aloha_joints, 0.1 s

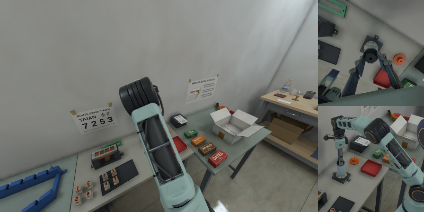R joints -18 40 -31 80 22 66 113, 599 -15 1015, 0 1 -100, 78 -63 -1, 44. Torso joints 380. Base. Camera 5 104 1541, 81 -30 -50, -34 -94 0
[-0.307, 0.699, -0.534, 1.400, 0.381, 1.149, 1.971, 0.32, 0.380, 0.000, 0.000, 0.000]

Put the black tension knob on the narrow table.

[-0.373, 0.730, -0.646, 1.395, 0.459, 1.174, 2.438, 0.32, 0.380, 0.000, 0.000, 0.000]
